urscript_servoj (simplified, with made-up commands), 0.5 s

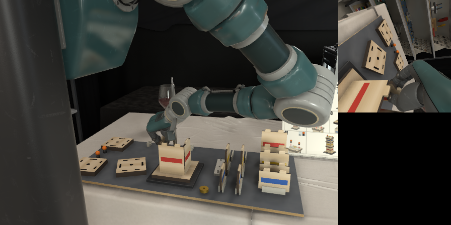R joints 36 37 -75 104 30 -32 -25, 470 34 134, 53 4 -84, 2 100 6, 1, tips 16 37 124, 24 53 126, 6 54 125, -10 43 56, -22 42 51. Torso joints 810. Base. Camera -337 -289 498, 90 33 -29, 33 -94 -5
servoj([0.6273, 0.6480, -1.3138, 1.8223, 0.5160, -0.5657, -0.4323])
rq_move(251)
set_thumb([0.016, 0.037, 0.124])
set_index([0.024, 0.053, 0.126])
set_middle([0.006, 0.054, 0.125])
set_ring([-0.010, 0.043, 0.056])
set_little([-0.022, 0.042, 0.051])
set_torso([0.810])
set_base([0.000, 0.000, 0.0000])

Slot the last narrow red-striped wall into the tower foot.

servoj([0.6482, 0.6515, -1.3266, 1.8225, 0.5496, -0.5658, -0.4442])
rq_move(255)
set_thumb([0.016, 0.049, 0.120])
set_index([0.022, 0.046, 0.124])
set_middle([0.005, 0.048, 0.122])
set_ring([-0.011, 0.042, 0.056])
set_little([-0.021, 0.041, 0.051])
set_base([0.000, 0.000, 0.0001])
